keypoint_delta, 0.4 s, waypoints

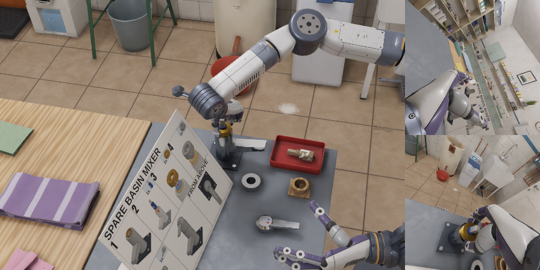R -19 1087 1042, -3 100 0, 53 2 85, 43, tips 12 16 125, 26 74 125, 6 75 126, -10 43 56, -22 42 51. L 122 882 559, -77 -15 62, 63 -18 75, 96, tips 15 12 123, 21 -106 124, 4 -106 125, -13 -107 122, -28 -104 102. Camera 1218, -5 73 68, 100 7 0

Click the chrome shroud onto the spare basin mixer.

R499476500489499482512500518t502491500i498512500m500511500r500497507l500497504 L500500500
